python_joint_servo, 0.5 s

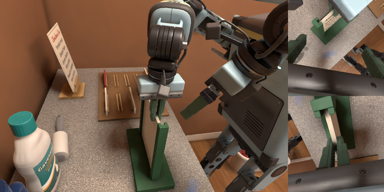R joints 124 -7 -108 65 -59 82 156, 468 87 224, 0 0 -100, 100 -1 0, 7. L joints -21 130 53 122 124 -56 3, 394 166 325, 27 -39 -88, -82 -58 1, 110. Torso joints 504. Base. Camera 604 456 550, -21 -80 -56, -98 21 7
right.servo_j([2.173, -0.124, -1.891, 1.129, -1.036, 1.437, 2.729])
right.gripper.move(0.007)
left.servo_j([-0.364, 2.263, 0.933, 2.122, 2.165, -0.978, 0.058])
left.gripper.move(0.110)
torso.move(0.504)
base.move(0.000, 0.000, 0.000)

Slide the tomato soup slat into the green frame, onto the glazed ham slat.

right.servo_j([2.171, -0.123, -1.891, 1.132, -1.036, 1.436, 2.730])
right.gripper.move(0.030)
